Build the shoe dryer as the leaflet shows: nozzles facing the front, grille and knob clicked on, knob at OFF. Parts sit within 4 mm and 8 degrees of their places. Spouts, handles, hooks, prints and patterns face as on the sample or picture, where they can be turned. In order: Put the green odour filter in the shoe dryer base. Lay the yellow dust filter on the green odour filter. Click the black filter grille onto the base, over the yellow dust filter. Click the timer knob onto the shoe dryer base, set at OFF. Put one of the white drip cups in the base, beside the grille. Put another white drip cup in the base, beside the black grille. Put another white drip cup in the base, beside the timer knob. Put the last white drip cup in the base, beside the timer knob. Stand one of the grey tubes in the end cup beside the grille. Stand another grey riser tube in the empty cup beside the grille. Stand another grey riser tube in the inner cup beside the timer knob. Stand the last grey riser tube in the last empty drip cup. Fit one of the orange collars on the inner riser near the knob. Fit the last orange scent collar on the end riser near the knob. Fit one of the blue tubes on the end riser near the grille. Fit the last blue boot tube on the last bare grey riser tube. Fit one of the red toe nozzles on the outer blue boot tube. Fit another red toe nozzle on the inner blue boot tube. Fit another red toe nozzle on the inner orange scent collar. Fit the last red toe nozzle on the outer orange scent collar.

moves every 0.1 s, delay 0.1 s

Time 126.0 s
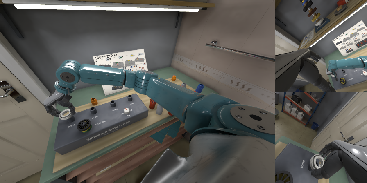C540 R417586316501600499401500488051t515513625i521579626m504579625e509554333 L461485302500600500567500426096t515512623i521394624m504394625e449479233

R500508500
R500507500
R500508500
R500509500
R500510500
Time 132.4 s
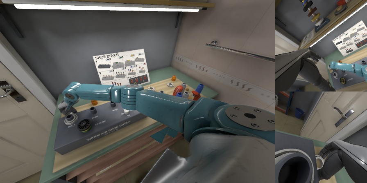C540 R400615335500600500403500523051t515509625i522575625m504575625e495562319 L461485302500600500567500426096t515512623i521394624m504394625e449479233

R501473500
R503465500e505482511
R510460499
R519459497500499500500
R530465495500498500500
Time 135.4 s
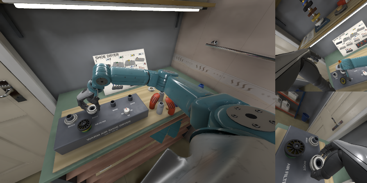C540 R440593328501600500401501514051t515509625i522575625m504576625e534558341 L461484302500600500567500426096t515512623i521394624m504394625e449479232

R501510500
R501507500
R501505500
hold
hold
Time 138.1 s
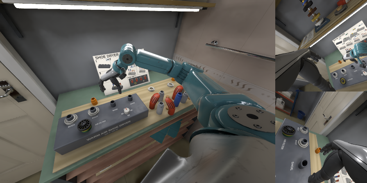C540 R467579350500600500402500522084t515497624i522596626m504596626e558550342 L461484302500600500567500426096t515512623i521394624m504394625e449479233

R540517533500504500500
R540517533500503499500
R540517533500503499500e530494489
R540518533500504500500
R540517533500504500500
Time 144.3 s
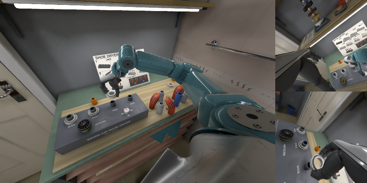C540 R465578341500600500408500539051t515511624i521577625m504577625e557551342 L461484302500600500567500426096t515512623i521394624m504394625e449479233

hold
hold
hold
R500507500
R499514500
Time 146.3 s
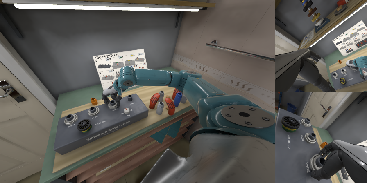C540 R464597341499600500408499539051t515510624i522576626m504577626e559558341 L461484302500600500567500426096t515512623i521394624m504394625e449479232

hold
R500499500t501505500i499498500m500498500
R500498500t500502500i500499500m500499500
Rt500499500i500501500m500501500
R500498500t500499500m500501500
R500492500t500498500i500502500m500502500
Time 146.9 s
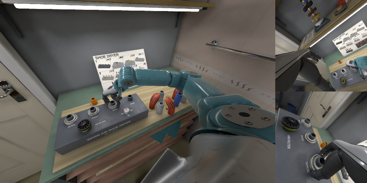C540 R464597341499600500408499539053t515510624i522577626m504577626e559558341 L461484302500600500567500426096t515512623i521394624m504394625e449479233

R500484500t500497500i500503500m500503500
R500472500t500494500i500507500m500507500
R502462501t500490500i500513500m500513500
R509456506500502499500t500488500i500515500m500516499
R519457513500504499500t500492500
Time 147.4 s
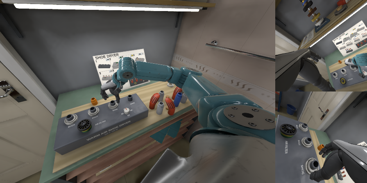C540 R465583341499600500408499539071t515501625i522588626m504588626e558552342 L461484302500600500567500426096t515512623i521394624m504394625e449479233

R531472522500507500500t500498499i499506499m500506499
R540491528500509500500t500501500e539488492
R545506531500509500500
R545512531500509500500
R544515530500509500500
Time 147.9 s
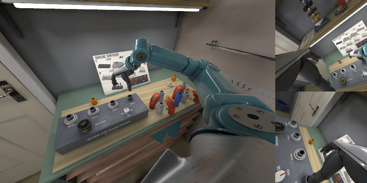C540 R484574354499600500415499552085t515497624i521596625m504596625e578546337 L461484302500600500567500426096t515512623i521394624m504394625e449479232

R544516530500509500500
R545516531500509499500
R545515531500510499500
R544515531500510500500
R544516531500509500500
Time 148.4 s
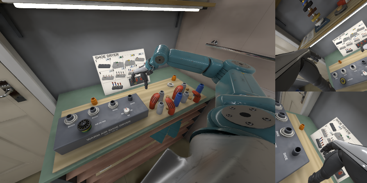C540 R508583371499600500425500566085t515497625i521597625m504596625e595541326 L461484302500600500567500426096t515512623i521394624m504394625e449479232

R544516531500509500500
R544515531500509500500
R544515531500510499500
R544516531500510499500
R544516531501509500500
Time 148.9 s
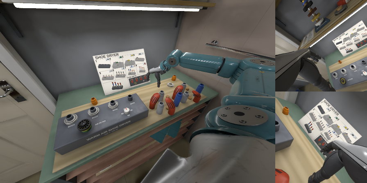C540 R532591388500600499438500578085t515497625i521597625m504596625e601537321 L461484302500600500567500426096t515512623i521394624m504394625e449479233

R545515531501509500500
R545515530500509500500
R544516530500509500500
R542515530501509499500
R540514528501509499500
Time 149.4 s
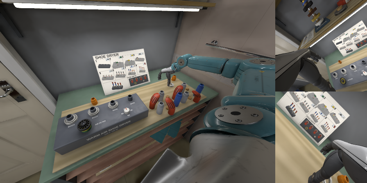C540 R554599403499600499450500587085t515497625i521597625m504596625e601538321 L461484302500600500567500426096t515512623i521394624m504394625e449479233

R534512524500508500500
R528510519500506500500
R520507514501504499500
R513504509501503499500
R507502505
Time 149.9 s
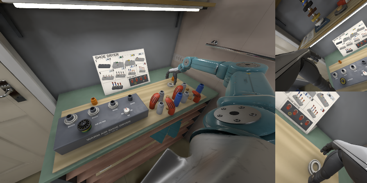C540 R571605415499600500461500592085t515497625i521597625m504596625e597542324 L461484302500600500567500426096t515512623i521394624m504394625e449479232

hold
hold
hold
R501506500t501504500i500493500m500495500
R502513501
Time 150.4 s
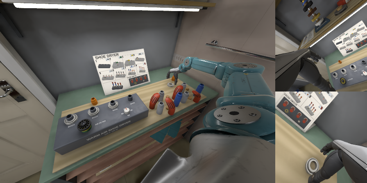C540 R573606416500600500463500593083t515498625i521595625m504596625e596543325 L461484302500600500567500426096t515512623i521394624m504394625e449479233

R502519501t500504500i500493500m500495500
R501520501t500504500i500493500m500495500
R500515500t500504500i500493500m500495500
R500510500t500504500i500494500m500495500
Rt500504500i500494500m500495500
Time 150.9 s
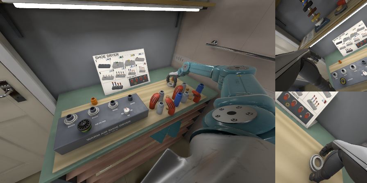C540 R574614416500600500463500593068t515504625i521584625m504588625e594546326 L461484302500600500567500426096t515512623i521394624m504394625e449479232

Rt500504500i500494500m500495500
R500500500t500504500m500495500
Rt500504500i500495500m500495500
Rt500504500i500495500m500495500
Rt500504500m500495500
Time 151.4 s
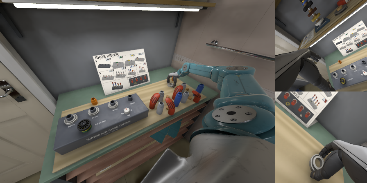C540 R574615416500600500463500593055t515509625i521577625m504580625e594546327 L461484302500600500567500426096t515512623i521394624m504394625e449479233

Rt500499500i500501500m500495500
Rm500495500
Rm500495500
Rm500498500
Rt500505500i500498500m499500500
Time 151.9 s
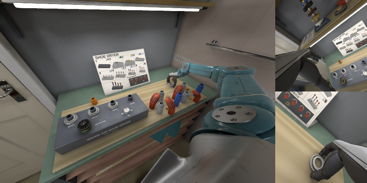C540 R574615416500600500463500593054t515507625i521578625m504574625e594546327 L461484302500600500567500426096t515512623i521394624m504394625e449479233

Rt500508500i500496500
hold
Rt500507500i500496500m500497500
R500499500m501496499
R499492499
R496483498
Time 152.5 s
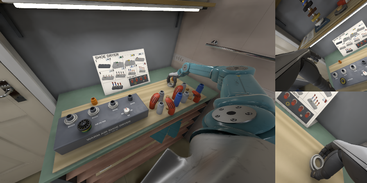C540 R574614416500600500463500593051t515510625i521576625m504575626e595546326 L461484302500600500567500426096t515512623i521394624m504394625e449479232

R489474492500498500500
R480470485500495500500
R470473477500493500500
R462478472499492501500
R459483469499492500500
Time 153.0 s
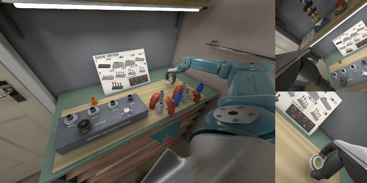C540 R563601408500600501456499590051t515510625i521576625m504575625e601538321 L461484302500600500567500426096t515512623i521394624m504394625e449479233

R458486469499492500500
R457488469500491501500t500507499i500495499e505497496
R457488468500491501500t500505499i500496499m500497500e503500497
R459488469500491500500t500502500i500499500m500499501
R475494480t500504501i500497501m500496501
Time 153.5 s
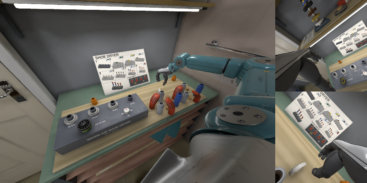C540 R542594393500600501443499582039t515517624i521571625m505571625e603536319 L461484302500600500567500426096t515512623i521394624m504394625e449479233

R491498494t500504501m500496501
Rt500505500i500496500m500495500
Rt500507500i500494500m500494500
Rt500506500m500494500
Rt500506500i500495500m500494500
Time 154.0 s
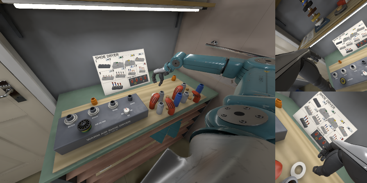C540 R536593388500600500440500580028t515523625i521567625m505565626e602536319 L461484302500600500567500426096t515512623i521394624m504394625e449479233

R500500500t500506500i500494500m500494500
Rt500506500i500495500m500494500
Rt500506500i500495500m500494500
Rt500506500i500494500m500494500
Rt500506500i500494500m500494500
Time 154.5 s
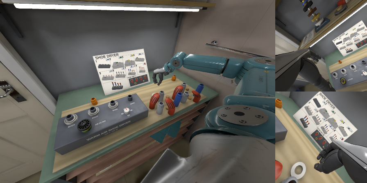C540 R536593388500600500440500580009t516533625i521558626m505555626e602536319 L461484302500600500567500426096t515512623i521394624m504394625e449479233

Rt500506500i500494500
R500501500500499500500t500498499i500505499m500508499
R500502498500495500500t499491499i500514500m500514499
R500504497500491500500t499485500i500518501m500519500
R500506496500488500500t500482500i500519500m500518500
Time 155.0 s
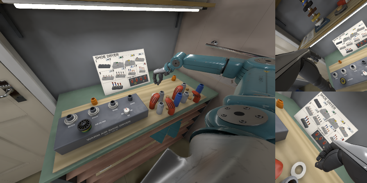C540 R536593388500600500437500578008t515535624i521558625m505558625e602536319 L461484302500600500567500426096t515512623i521394624m504394625e449479233

R499508495500485500500t500481500i500517499m500515500
R499509494500482500500t500481500i500518499m500516500
R499509494500479500500t500481500i500518500m500519500
R498510493500477500500t500484500i500515500m500518500
R498512492500476500500
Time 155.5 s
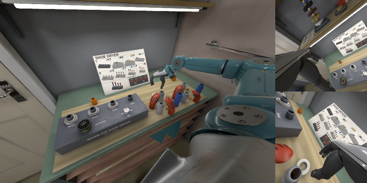C540 R535597385500600501417500556063t515508625i521587626m504584625e602537320 L461484302500600500567500426096t515512623i521394624m504394625e449479233

R499512492500477500500
R499510493500479500500
R499508494500481500500
R499508495500483500500
R499507496500486500500
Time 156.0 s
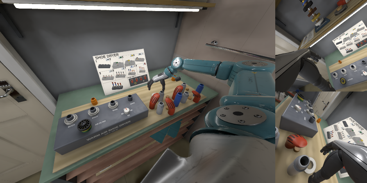C540 R535603381500600500401500515084t515497624i521596625m504596625e598541324 L461484302500600500567500426096t515512623i521394624m504394625e449479233

R500506496500488499500
R500504497500490499500
R500503498500493500500
hold
hold
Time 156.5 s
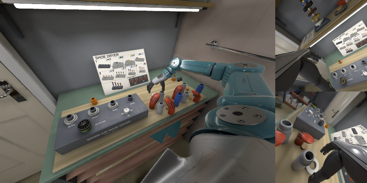C540 R534606379500600500400500497084t515497624i521596625m504596625e596543325 L461484302500600500567500426096t515512623i521394624m504394625e449479232

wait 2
Rt500499500i499502500m500491499
Rt500495500i497506500m500472490
Rt500492499i495508499m501454469
Rt500492498i495507498m502458455
Rm502476464
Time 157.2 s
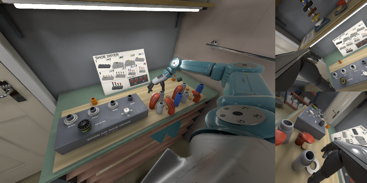C540 R534606379500600500400500497075t515491624i517603625m504558606e596543325 L461484302500600500567500426096t515512623i521394624m504394625e449479233

hold
Rt500499500m500498493
Rm500500495
Rm500500496
hold
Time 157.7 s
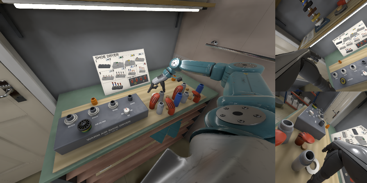C540 R534606379500600500400500497071t515487623i515603624m506544576e596543325 L461484302500600500567500426096t515512623i521394624m504394625e449479233

R500500500499500500500t500503501i500496501
R500501500497502500500t500508502i500490501
R500502501495503500500t500511501i500488500
R500504502492505500500t500511500i500492499
R500505503489507500500t500510499i500498499
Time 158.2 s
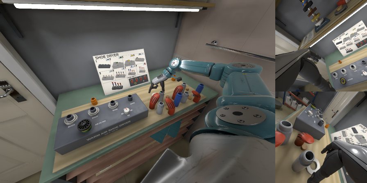C540 R534606379500600496400500499059t515495625i515593626m506544575e595543326 L461484302500600500567500426096t515512623i521394624m504394625e449479233

R500505503487508501500t500505500i500496500
R501506503486508501500t500503500i500493500m500500499
R501507503486508501500t500504500i500497500
R501508503486508502500t500506500i500497500
R501508502487508502500t500502500i500502500
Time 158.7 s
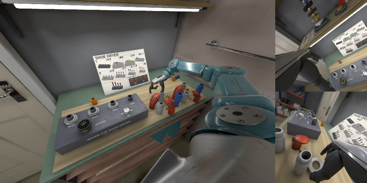C540 R535609380496596473401500514045t515504624i515585625m506544574e589548330 L461484302500600500567500426096t515512623i521394624m504394625e449479233

R501508502488507502500m500500501
R501509502490504502500t500499500
R501510502492503502500
R500509501495501501500
R500507500497500500500
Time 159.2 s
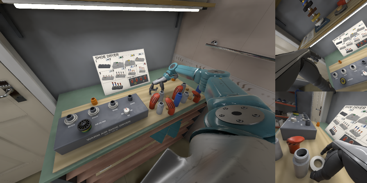C540 R535614380488588453403500525043t515507624i515587625m506544575e580555334 L461484302500600500567500426096t515512623i521394624m504394625e449479232

R500504500
hold
R500500500500500500500
hold
R500500500t500503500i500496500
R500502500t500505500i500494500
R501503500
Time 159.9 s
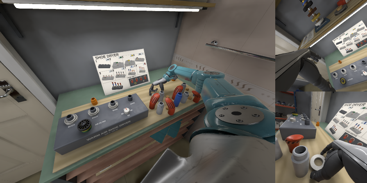C540 R535616380488587452403500524040t515508624i515584625m506544575e579556335 L461484302500600500567500426096t515512623i521394624m504394625e449479233

Rt500505500i500495500
R500502500i500495500
Ri500495500
Rt499504500i500495500
Rt499505500i500495500
Rt499503500i500498500m500500499
Rt499507500i500494500m500500497
Rt500507500
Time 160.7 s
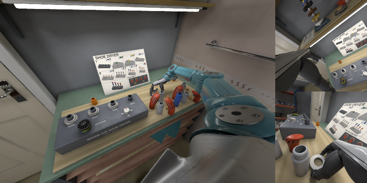C540 R535616381488587452403500524036t516510624i515579626m506544574e579556335 L461484302500600500567500426096t515512623i521394624m504394625e449479233

Rt500508499i501493499m500500497
Rm500500497
R500501500
R500496501501503500500i500493500m500500497
R500490502503506499500
R501486504505509498500t500507500i500493499m500500497
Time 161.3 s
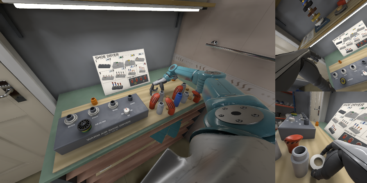C540 R535615381487587453404500527034t516512624i515579626m506544569e580555334 L461484302500600500567500426096t515512623i521394624m504394625e449479232

R501486507505512498500
R500488509505515498500m500500497
R500490509505516498500
R501491509505516498500
R501492510505517497500
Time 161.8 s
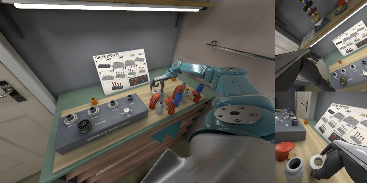C540 R535608386480592467415500553034t516512624i515578625m506544565e593547328 L461484302500600500567500426096t515512623i521394624m504394625e449479233

R500493511505517496500
R499493511505517496500
R499493510505517496500
R500493510504517496500
R500493510504517495500
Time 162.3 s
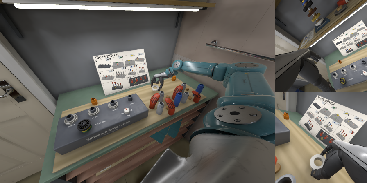C540 R535604392479596482436501577034t516512624i515578625m506544565e598542324 L461484302500600500567500426096t515512623i521394624m504394625e449479233

R499494510505516493500
R498495509506515491500
R497497508507514489500
R497499508507512487500
R497500508507511486500
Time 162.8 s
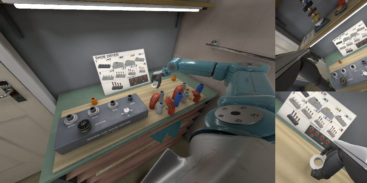C540 R534602397494600497458500591034t516512624i515578625m506544565e597542325 L461484302500600500567500426096t515512623i521394624m504394625e449479233

R498501507506510485500
R497502507506509484500
R497503506506508483500e479509515
R497504506505508483500
R497504506505507483500
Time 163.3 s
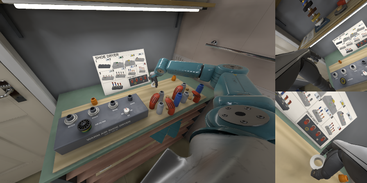C540 R534603401520598506473500596034t516512624i515578625m506544565e590546330 L461484302500600500567500426096t515512623i521394624m504394625e449479233

R496505505504506482500
R496505505504506482500
R497506504503506482500
R497506504503506482500
R497506505503505482500
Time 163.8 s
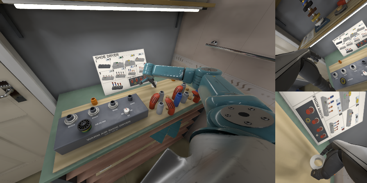C540 R533606404555583508486500599034t516512624i515578625m506544565e572554338 L461485302500600500567500426096t515512623i521394624m504394625e449479233

R497507506502505482500
R497507506502505482500
R497507505501505483500
R497506504501505484500
R498505504501504486500
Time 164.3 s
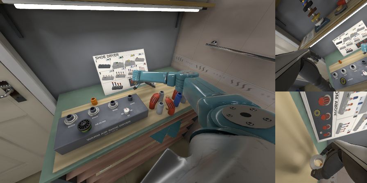C540 R533608407577564504495500600034t516512624i515578625m506544565e558559341 L461485302500600500567500426096t515512623i521394624m504394625e449479233

R498504503501503489500
R499503502500502492500
R499502502500502494500
hold
hold
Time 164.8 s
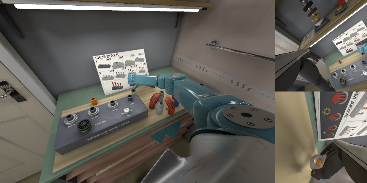C540 R532609408587550500500500600034t516512624i515578625m506544565e545562341 L461485302500600500567500426096t515512623i521394624m504394625e449479233

hold
R501502500
R500505500
R500506500
R500505500
hold
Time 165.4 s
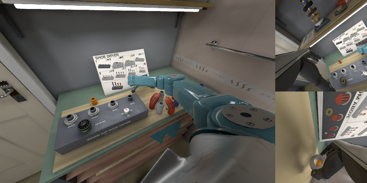C540 R533611408587550500500500600034t516512624i515578625m506544565e545563340 L461485302500600500567500426096t515512623i521394624m504394625e449479233

R500501500
hold
R500501500
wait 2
Rt501504500i500497500
Rt501500500i500499500
Rt500499500i500501500
Rt500498500i500502500
Rt500498500i500502500
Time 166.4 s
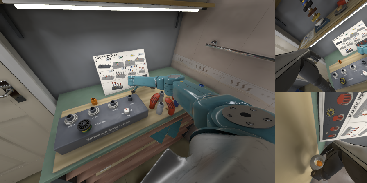C540 R532612408587550500500500600036t515510624i515580625m506544565e544563340 L461485302500600500567500426096t515512623i521394624m504394625e449479233

Rt500497500i500503500
Rt500494500i500507500m500500504
Rt500496500m500500506
Rm500500506
Rm500500505
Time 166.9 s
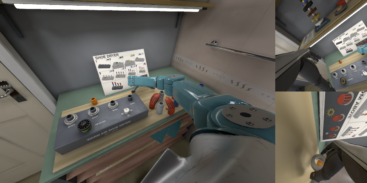C540 R533612408587550500500500600045t515505624i515587625m506543569e544563340 L461485302500600500567500426096t515512623i521394624m504394625e449479233

Rm500500504
hold
hold
hold
R500499500500500501500
R500498500499500504500
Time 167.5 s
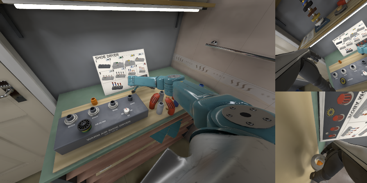C540 R533612408586550500500500600046t515505624i515588625m506543574e545563340 L461485302500600500567500426096t515512623i521394624m504394625e449479233

R501496500499500509500
R502494501498500514500
R503492501497500518500
R503492500497501522500e531486501
R504493500497501524500
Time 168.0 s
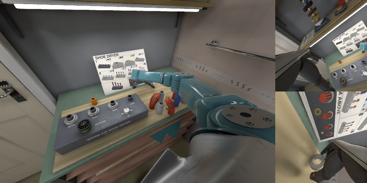C540 R533609408572569498500503600046t515505624i515588625m506543574e553560341 L461485302500600500567500426096t515512623i521394624m504394625e449479233

R505494501497501524500
R505496501497502524500
R505498501497502524500
R505499501496502524500
R505498501496503524500
